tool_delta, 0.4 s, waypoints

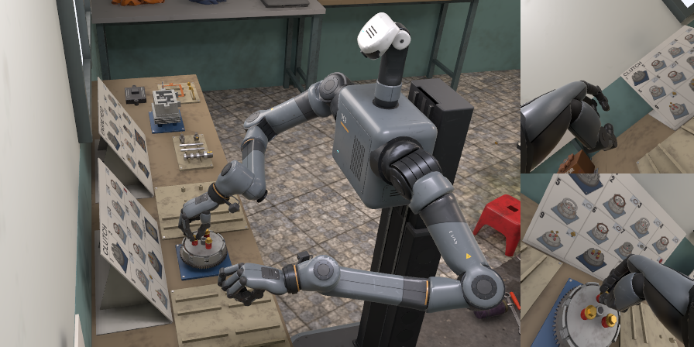R -145 1060 1267, -5 100 -2, -100 -5 -6, 3, tips 17 37 124, 24 55 125, 6 59 126, -14 43 58. L -34 956 936, -65 75 -4, 75 66 5, 13, tips 17 -26 108, 26 -67 110, 6 -44 75, -13 -40 67. Base. Camera 1154, 2 55 83, 100 -4 0

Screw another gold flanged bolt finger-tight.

R500500502501499527497t502520493i499489496m500486494r500500500 L501500500t500500500i500500500m500500500r500500499
